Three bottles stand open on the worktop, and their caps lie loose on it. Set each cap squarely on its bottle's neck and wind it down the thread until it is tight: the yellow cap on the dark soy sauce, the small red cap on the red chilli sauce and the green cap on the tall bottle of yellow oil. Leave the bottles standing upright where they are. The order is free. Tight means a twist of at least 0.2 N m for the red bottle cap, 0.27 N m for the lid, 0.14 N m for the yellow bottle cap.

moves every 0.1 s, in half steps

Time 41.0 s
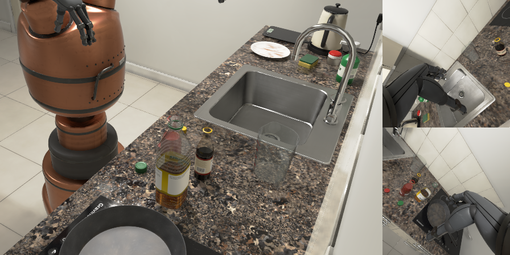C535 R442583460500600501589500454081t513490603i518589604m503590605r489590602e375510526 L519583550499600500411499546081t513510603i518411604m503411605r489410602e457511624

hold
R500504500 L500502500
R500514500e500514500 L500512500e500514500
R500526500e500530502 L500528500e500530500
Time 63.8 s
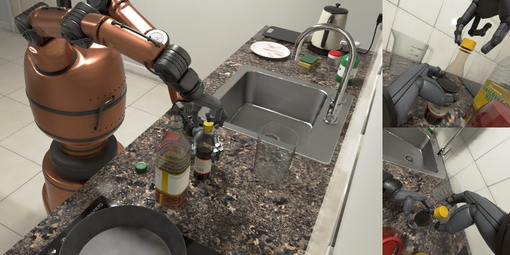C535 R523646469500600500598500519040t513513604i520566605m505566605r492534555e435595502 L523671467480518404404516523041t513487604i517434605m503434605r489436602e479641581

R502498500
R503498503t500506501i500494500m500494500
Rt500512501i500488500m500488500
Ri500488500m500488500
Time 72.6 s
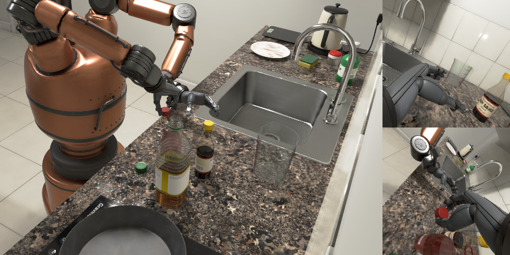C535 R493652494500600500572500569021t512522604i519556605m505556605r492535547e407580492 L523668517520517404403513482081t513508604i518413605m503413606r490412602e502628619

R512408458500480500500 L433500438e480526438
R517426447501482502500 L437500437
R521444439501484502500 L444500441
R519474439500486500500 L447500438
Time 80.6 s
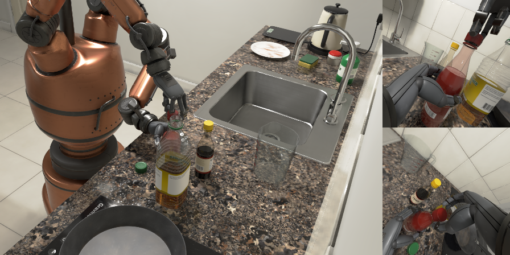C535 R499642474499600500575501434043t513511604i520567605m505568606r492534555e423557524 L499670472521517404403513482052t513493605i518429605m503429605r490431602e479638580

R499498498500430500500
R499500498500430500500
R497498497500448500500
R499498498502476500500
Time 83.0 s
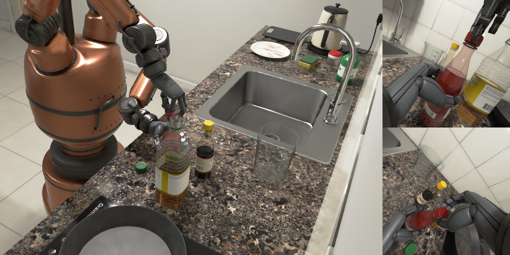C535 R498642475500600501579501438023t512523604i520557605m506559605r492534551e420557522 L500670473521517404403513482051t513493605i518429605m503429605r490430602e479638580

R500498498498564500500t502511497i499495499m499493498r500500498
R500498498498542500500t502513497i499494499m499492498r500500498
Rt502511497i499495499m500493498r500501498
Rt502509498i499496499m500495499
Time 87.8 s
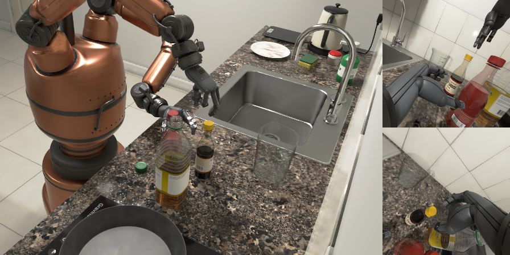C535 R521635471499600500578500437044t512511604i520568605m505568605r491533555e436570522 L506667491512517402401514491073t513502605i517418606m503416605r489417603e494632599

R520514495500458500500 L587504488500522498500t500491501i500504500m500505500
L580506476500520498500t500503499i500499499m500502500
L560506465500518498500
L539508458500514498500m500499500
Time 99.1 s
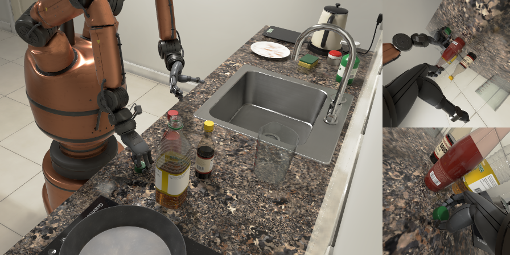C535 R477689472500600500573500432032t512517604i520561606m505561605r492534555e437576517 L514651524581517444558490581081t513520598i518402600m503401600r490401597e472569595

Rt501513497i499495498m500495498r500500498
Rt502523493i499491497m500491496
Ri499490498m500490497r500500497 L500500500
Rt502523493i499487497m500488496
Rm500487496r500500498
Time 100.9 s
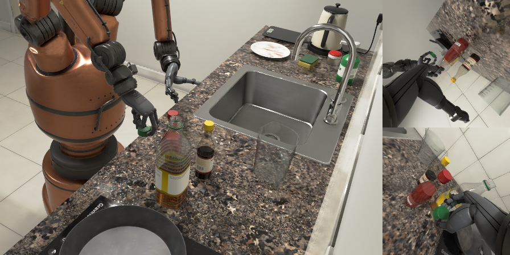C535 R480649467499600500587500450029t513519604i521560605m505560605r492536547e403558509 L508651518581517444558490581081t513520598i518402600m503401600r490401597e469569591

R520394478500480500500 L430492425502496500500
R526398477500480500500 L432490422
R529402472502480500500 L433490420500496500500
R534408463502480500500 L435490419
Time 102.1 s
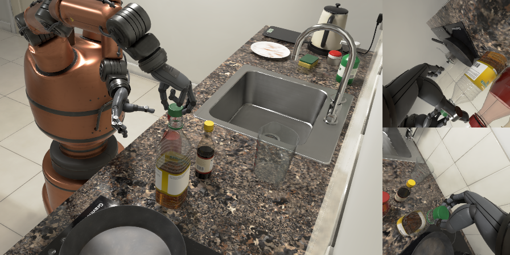C535 R501618443500600500599500483028t512519604i521560605m505561605r492536546e423586497 L478647465585518450552490585081t513520598i518402600m503401600r490401597e440583565

L528506428498498500500
L538506452500498500500
L526504477
hold
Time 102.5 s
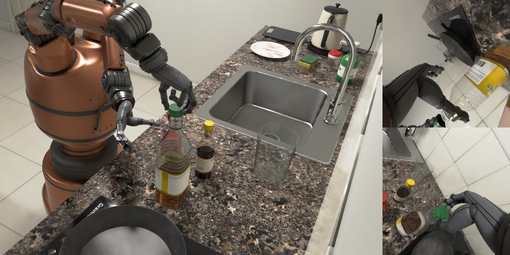C535 R502618443500600500598500483028t512519604i521560605m505561605r492536546e423586497 L483649453585518451551490585081t513520598i518402600m503401600r490401597e441595560

hold
R498498501
hold
hold
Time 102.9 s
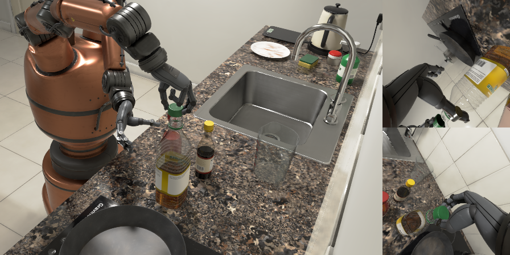C535 R501617443500600500598500483028t512519604i521560605m505561605r492536546e423586497 L483649453585518451551490585081t513520598i518402600m503401600r490401597e441595560

R502508499 L525502490
R505516497 L551506477
R507518498 L558510473
R502516499 L549508475
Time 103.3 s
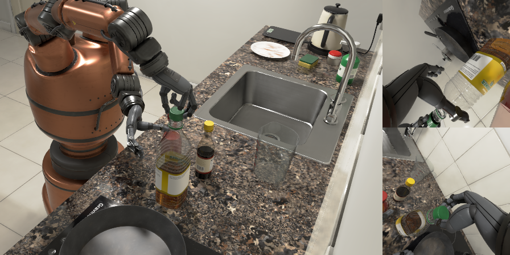C535 R502620443500600500598500483028t512519604i521560605m505561605r492536546e423587496 L492650449585518451551490585081t513520598i518402600m503401600r490401597e445603559

R498514501t504526491i497486496m499486495 L536504480
R498512501 L528502484t500496502i500509503m500505503r500505503
R500516500 L521502489t500488506i500520505m500511506r500511506
R500520498 L516502492m500512505r500511505
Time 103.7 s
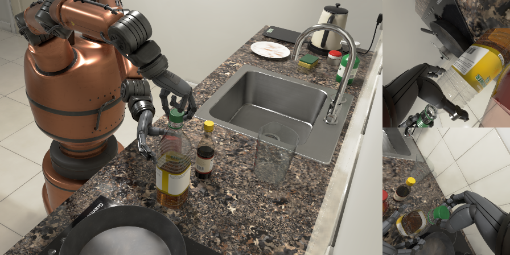C535 R502621443500600500598499482028t513520604i520560605m504561605r492536546e422587496 L498651446585518451551490585081t512517600i518411604m503405602r490405599e448615558

R500522498 L508502494m500512503r500511503
R499524498 Lt500488502i500498500m500511501r500511501
Rt502524492 Lt500490501m500512500r500512500
Lm500512500r500512500
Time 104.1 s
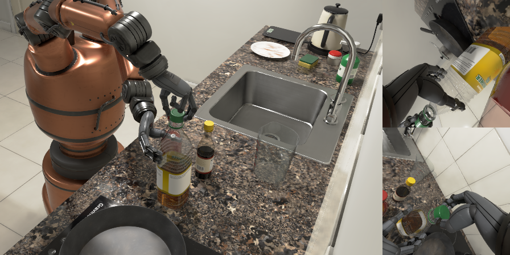C535 R502622443501600499598499482028t514520604i520561605m504561605r492536546e422586496 L499651445585517451551490585075t513504605i518415605m503418605r490420602e449618559

Lt500496501i500506501m500502500r500501500
Lt500484502i500513501m500504500r500502500
Lt501472501i500518501m500507500r500503500
Lt501469500i499517501m500509500
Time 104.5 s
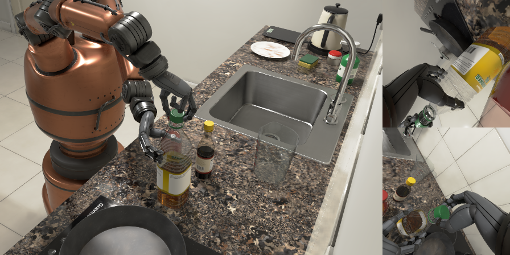C535 R502622443501600500598499482028t514520603i520561605m504561605r492536546e422586496 L499651445585517451551490585071t513502605i518418605m503419605r489421602e449618558

Lt501470499i499518501m500511500r500505500
Li499518501
Li500518501r500506500
hold
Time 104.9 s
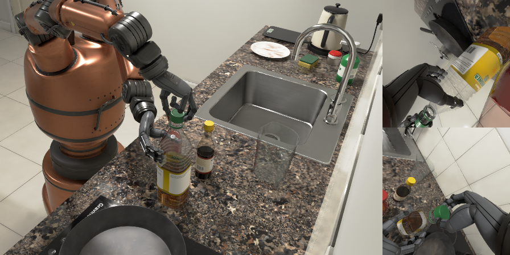C535 R502622443501600500598499482028t514520603i520561605m504561605r492536546e422586496 L499651446585517451551490585066t512499605i517420605m503420605r489423602e449617558

R499514498
R499502498
R500492498
R500482498
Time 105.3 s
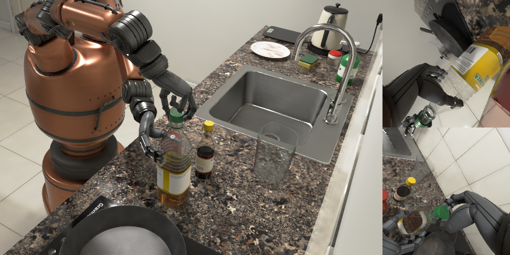C535 R502621443500600500598500482028t514520604i520561605m504561605r492536546e423587496 L499651445585517451551490585066t512499605i518420606m503421606r489423602e449617559

R500478500
R500486502
Rt501526491i499486496m501487495
hold
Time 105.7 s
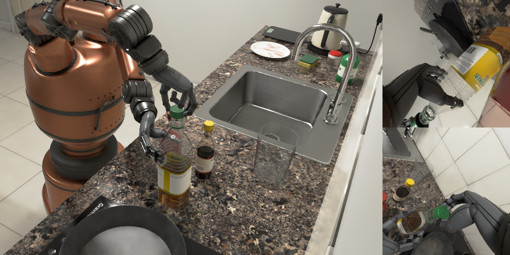C535 R502618443500600500598500483028t514520604i520561605m504561605r492536546e425588497 L499651445585517451551490585066t512499605i518420606m503421606r489423602e449617559

hold
R499502504
R499504506
R499508504
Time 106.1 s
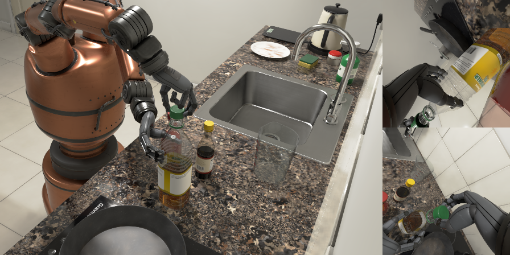C535 R502619443500600500598500483028t513520604i521560605m505561605r492536546e423586497 L499651445585517451551490585066t512499605i517420606m503421606r489424602e449617559

R500512500
R500512500
R500512500 Lr501505500
R500512500t503526491
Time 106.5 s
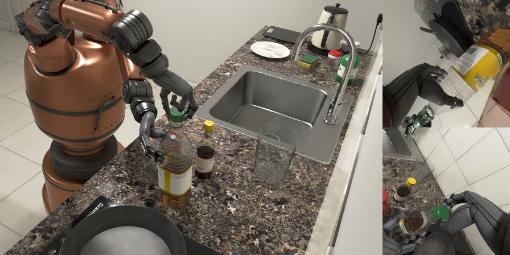C535 R502621443500600500598500482028t513520604i521560605m505561605r492536546e422586496 L499651445585517451551490585066t512499605i517420606m503421606r489424602e449617559

R500516500
R502518500
R502518499
hold
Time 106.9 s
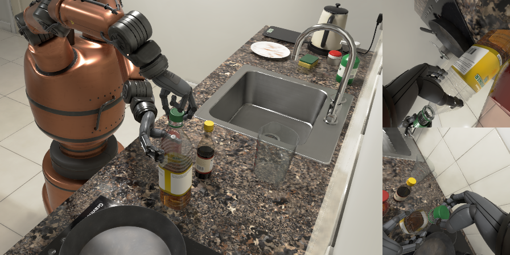C535 R502622444500600500598500482028t513520604i521560605m505561605r492536546e421586496 L499651445585517451551490585066t512499605i517420606m503421606r489424602e449618559

R500518498
hold
hold
R502508499t504526492
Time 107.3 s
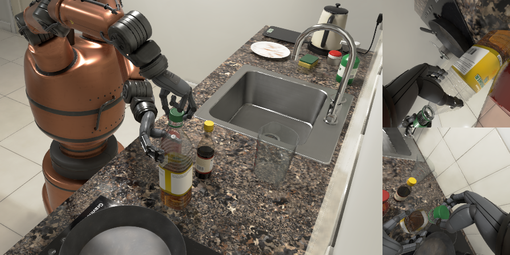C535 R502622444500600500598500482028t513520604i521560605m505561605r492536546e421585496 L499651446585517451551490585066t512499605i517420606m503421606r489424602e449618559

R502500499500502500500
R505502497500516500500
R505502497500532500500
R504502499500542498500
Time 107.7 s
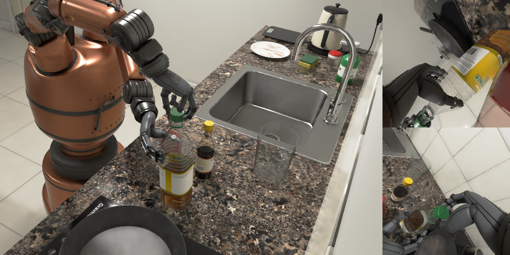C535 R503621443499600500596501471029t514519604i521560605m506560605r492536546e420582497 L500651445585517451551490585066t512499605i517421606m503421606r489424602e449618559

R503504503500538498500t504527490i498487497
R501504504500508500500
R499504504500476500500
R496506501500462500500
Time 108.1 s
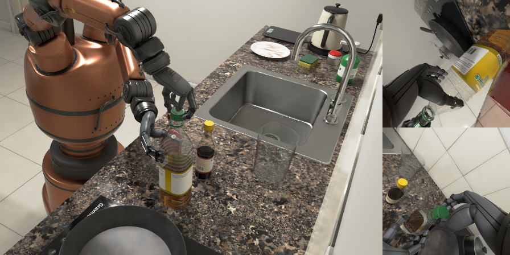C535 R503621444500600500593500465028t516520604i521560605m505560605r492536546e419580498 L499651445585517451551490585066t513499605i517421606m503421606r489424602e449618559

R496506499500464500500
R497506497500490500500 Lt500473498m501508499
R499506498500522500500t499526491m499488496
R499504498500538500500
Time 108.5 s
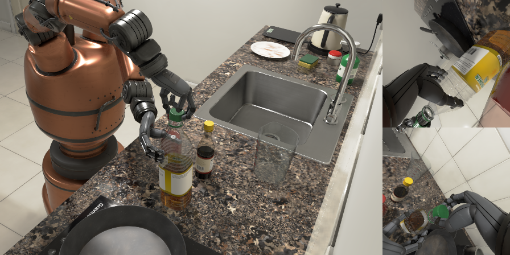C535 R502621444500600500597500474028t518520604i521561605m505560605r492536546e419581497 L499651445585517451551490585066t512499605i517421606m503421605r489424602e449618558

R501504496500536500500
R503506495500510500500
R505506495500478500500
R505506497500462500500
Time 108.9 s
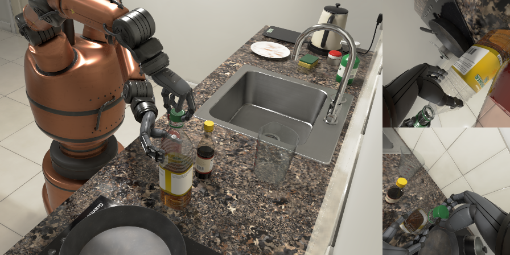C535 R502621443500600500593500464028t516520604i521561605m504560605r492536546e419580498 L499651445585517451551490585066t512499605i517421606m503421605r489424602e449618559

R504508499500460500500
R500510502500474502500
R498512501
R496516499500498500500t498525491i498485496
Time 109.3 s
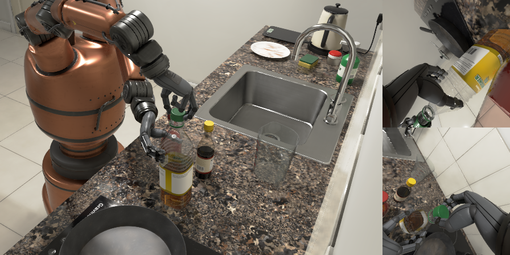C535 R503622444500600500598500482028t517520604i520561605m504560605r492536546e422586496 L500651446585517451551490585066t512500605i517421606m503421605r489424602e449618559

R499518498
R500518498
hold
hold
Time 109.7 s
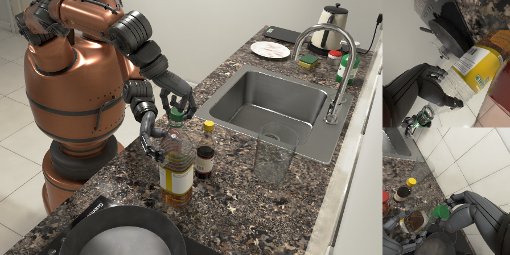C535 R502622444500600500598500482028t517520604i520561605m504560605r492536546e421585496 L499651446585517451551490585066t512500605i518421606m503421605r490424602e449618559

hold
R501506496t497525491
R500494498
R502484499
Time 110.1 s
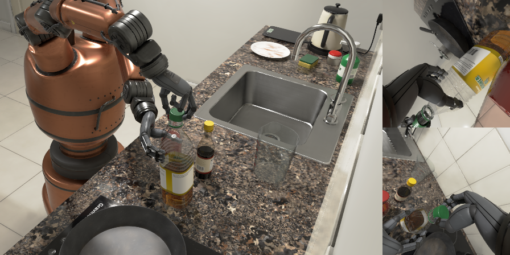C535 R502621444500600500598500482028t515520604i520561605m504560605r492536546e422586496 L500651445585517451551490585066t511500605i518421606m503421605r490424602e449618559

R500476500 Lt503472499i499515500r500505501
R500480500
hold
Lt504472499m500507500
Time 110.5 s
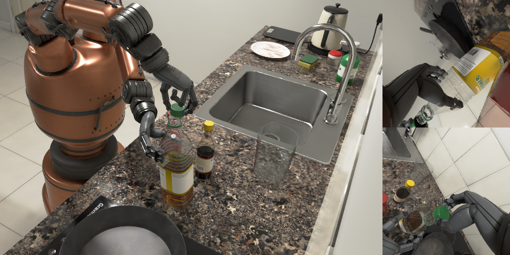C535 R502618444500600500598500483028t512520603i520561605m504561605r492536546e425587497 L499651445585517451551490585066t511500605i517422606m503422605r489424602e449617559

hold
R498500501
R493502502t503525492
R488504505
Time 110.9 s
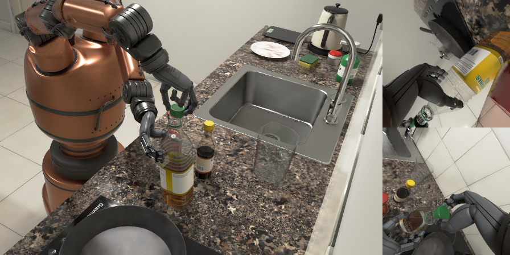C535 R502618444500600500598500483028t512520604i520561605m504561605r492536546e423586497 L499651445585517451551490585066t511500605i517422606m503422605r489424602e449617559

R490504506
R495504503
R500508500t504526491i498486497m501487496
R500510500 Lt505472499i499514500r501504500
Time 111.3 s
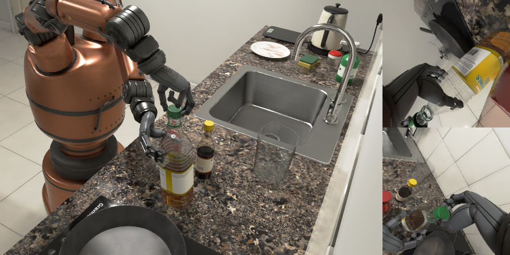C535 R501619444500600500598500483028t512520604i520560605m504561605r492536546e420583496 L499651445585517451551490585066t512500605i517422606m503422605r489424602e449617558

R500512500
R500512500
R500514500
R498514500
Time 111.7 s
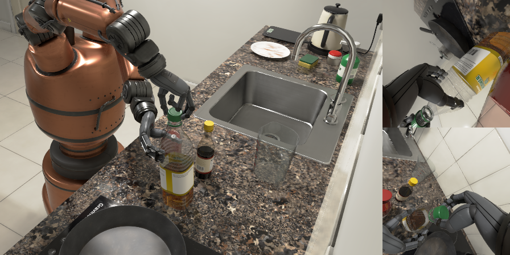C535 R501622444500600500598500483029t513520604i520560606m505561605r492536546e419583496 L499651445585517451551490585066t513500605i517422606m503422605r490425602e449617559

R498514500
R500514498
hold
Lt502472499i500514501r500504500
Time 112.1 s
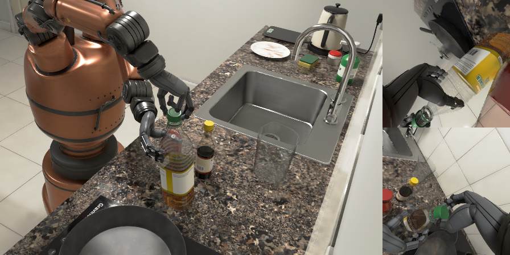C535 R501622445500600500598500483028t513520604i520561606m505561606r492536546e418583496 L499651445585517451551490585066t513500605i517422606m503422605r490425602e449618559

hold
hold
R500506498
R502500499500502500500
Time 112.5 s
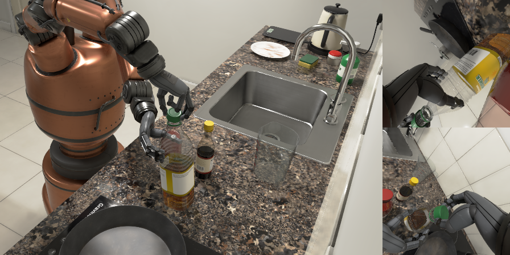C535 R500622445500600501598500483028t513520604i520560606m505561606r492536546e418583496 L499651445585517451551490585066t513500605i517421606m503422605r489424602e449618559

R505500497498516500500
R505502495498534500500
R504502501500542500500e487468513
R501502502500536500500 Lt501473499
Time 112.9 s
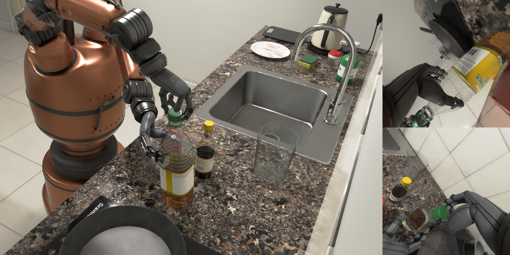C535 R501622444500600500593501463028t513520604i520560606m505561606r492536546e417578498 L499651445585517451551490585066t513500605i517421606m503421605r489424602e449618559

R500504502498508500500t504526491i498486496
R500502502498478500500
R496500501500462500500
R494500501500462500500t503523493i498488497m500489496
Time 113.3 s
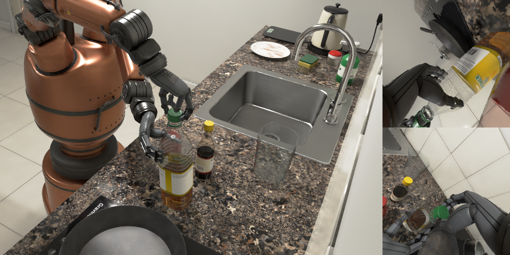C535 R501622445499600500596500472028t515520604i520560605m505561605r492536546e416580496 L499651445585517451551490585066t512500605i517421606m503421605r489424602e449618559

R496500499500492498500t502518495i498490498m500491497
R499500498500524498500
R499498498500540500500t501519495
R501498496500536500500
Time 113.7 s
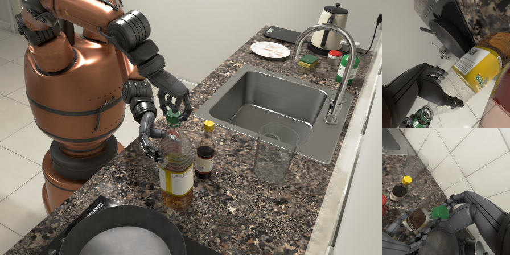C535 R500623444500600500593500463029t515519604i520561606m505561605r492536546e415577497 L499651445585517451551490585066t512500605i517421606m503421605r489424602e449618558

R503500497500508500500
R504500499500476500500
R502500499500460500500
R502502500500460500500t500521494i499489497
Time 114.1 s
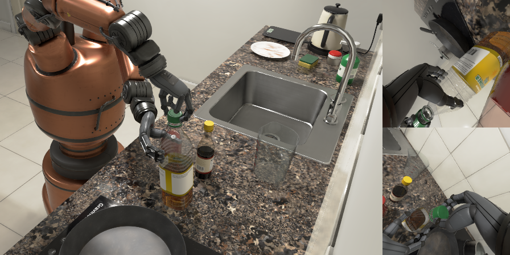C535 R501623444500600500596500472029t516519604i520561606m505560605r492536546e417581496 L499651445585517451551490585066t512500605i517421606m503421605r489424602e449618559

R499502504500476500500t501523493i499488497m500490497
R497502503500492500500t500526491i499486496m500489496
R497502503t500519495i498490498m500492498
R498506501
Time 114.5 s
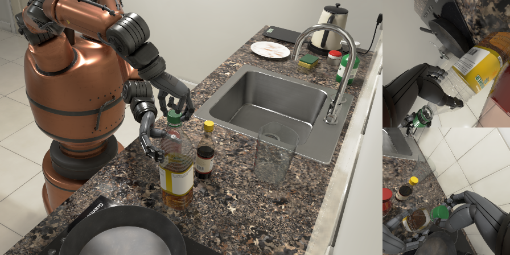C535 R501623444500600500599500483029t515519604i521560605m505561605r492536546e418583495 L499651445585517451551490585066t512500605i517421606m503421605r489424602e449617559

R500506500
Rt501521493m500491497
Rt501524492i499488497m500490497
Rt501526491i499487496m500489496
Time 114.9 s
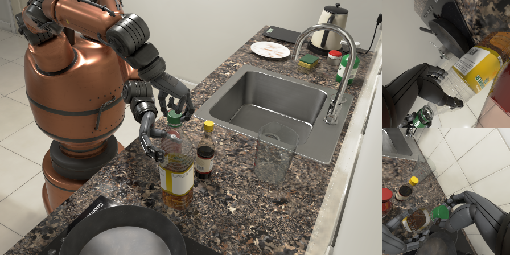C535 R501623444501600500598499483029t515519604i520561605m505561605r492536546e418583495 L499651445585517451551490585066t512500605i517421606m503421605r489424602e449618559

R498502500500506502500t502527490i499486496m500488496
R500500500500538502500
R502500500500574500500
R501500502500592498500t501524492i498488497m500490497
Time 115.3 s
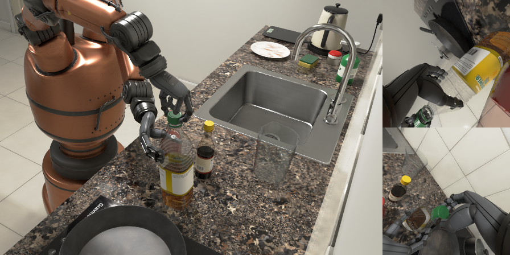C535 R501623444500600500593500464028t515520604i521560605m504560605r492536546e416576499 L499651445585517451551490585066t512500605i517421606m503421605r489424602e449617559

R502500500500596498500
R502500499500596500500t501527490i497487497m500488496
R502500499500596500500
R502498499500596498500
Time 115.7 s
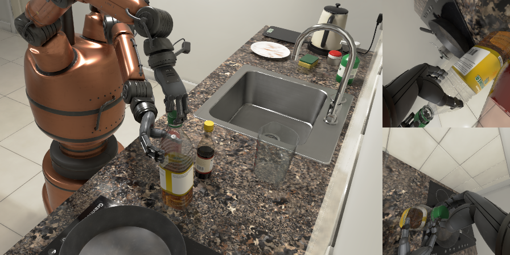C535 R501624444499600500540501409028t514520604i520561605m504560605r492536546e427571510 L499651445585517451551490585066t512500605i517421606m503421605r489424602e449618558

R502498500499590498500t501521494i499489498m501491498
R502498500498558500500t500507498i500496499m500497499
Rt500499500i500501500m500501500
Rt500497500i500503500m500503500
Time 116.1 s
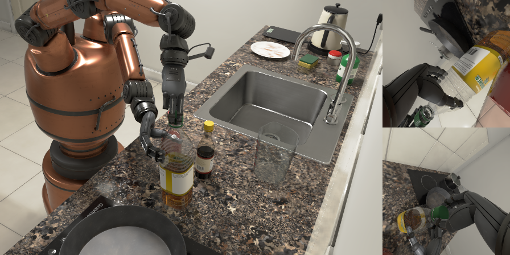C535 R502624444500600500499500400031t514518604i520561605m504562605r492536546e437579514 L499651445585517451551490585066t511500605i517421606m503421605r489424602e449617559

Rt500495500i500505500m500505500
Rt499488500i500511500m501511500r500499504
Rt499490500i500507500m501508500r500499505
Rt499494500m501504500r500500506
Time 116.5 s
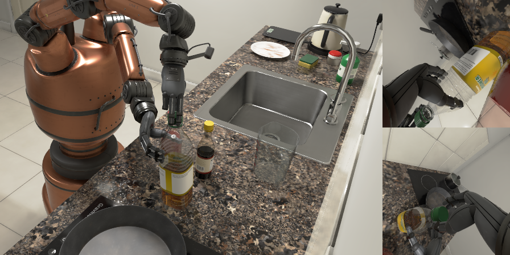C535 R502624444500600500499500400049t513509604i520571606m505571606r492535549e437579514 L499651445585517451551490585066t512500605i517421606m503421605r489424602e449617559

Rr500499505
Rr500499504
hold
hold
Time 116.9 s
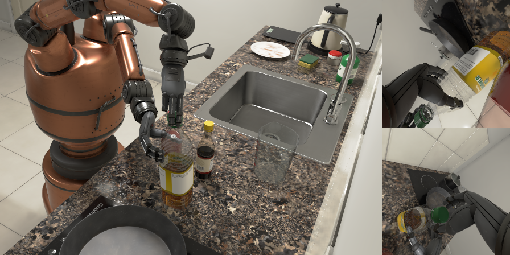C535 R501624444500600500499500400051t513507604i520571605m505571606r492534555e437579514 L499651445585517451551490585066t512500605i517421606m503421605r489424602e449617559

hold
hold
R498500500500494500500
R496500499500462500500
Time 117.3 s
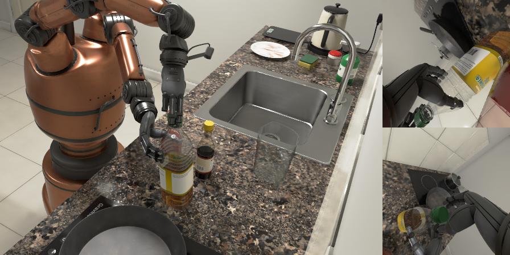C535 R501624444500600500501500400051t513507604i520571605m505571606r492534555e437579514 L499651445585517451551490585066t512500605i517421606m503421605r489424602e449617559

R497500497500426500500
R496498499502408500500
R498498500500406500500
R500500500500406500500e436510441
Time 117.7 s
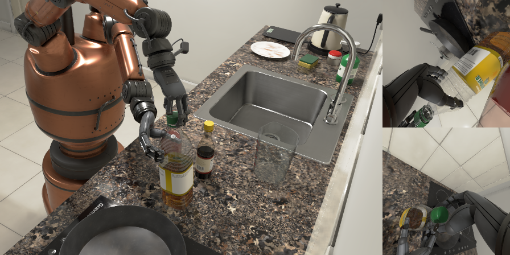C535 R501624444500600500558500418051t513507604i520571605m505571606r492534555e423570508 L499651445585517451551490585066t512500605i517421606m503421605r489424602e449617559

R500500500500404502500
R499500498500404502500
R498500500500410500500
R498502500500444498500
